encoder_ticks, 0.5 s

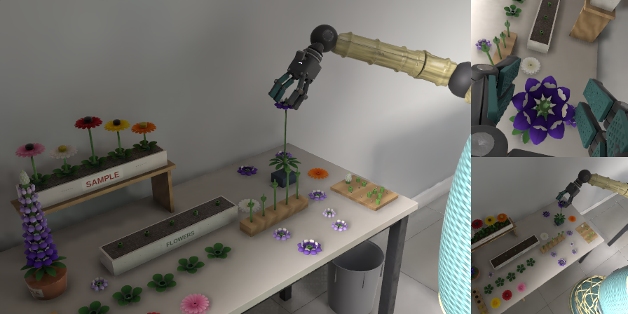R joints 94 29 104 87 120 70 -38, 792 98 302, -8 71 -70, 99 11 0, 74. Torso joints 494. Camera -431 1015 863, 77 -46 -45, -52 -85 -2
3113,2376,3234,3039,3410,2839,1613,74,494

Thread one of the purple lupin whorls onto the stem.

3064,2389,3217,3065,3380,2801,1595,73,492
